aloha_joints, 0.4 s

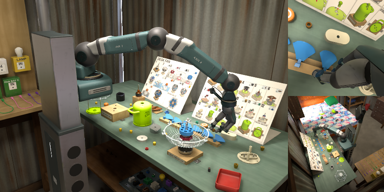R joints 52 70 55 53 -32, 436 -487 68, -55 19 -81, 76 -29 -58, 0, tips 51 36 121, 20 41 116, 6 33 72. Torso joints 713. Base. Camera -470 -1103 615, 58 74 -33, 79 -62 0
[0.905, 1.226, 0.953, 0.933, -0.557, 0.00, 0.051, 0.036, 0.121, 0.020, 0.041, 0.116, 0.006, 0.033, 0.072, 0.713, 0.000, 0.000, 0.000]

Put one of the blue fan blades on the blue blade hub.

[0.898, 1.301, 0.837, 1.008, -0.558, 0.00, 0.051, 0.036, 0.120, 0.020, 0.041, 0.116, 0.006, 0.038, 0.065, 0.713, 0.000, 0.000, 0.000]
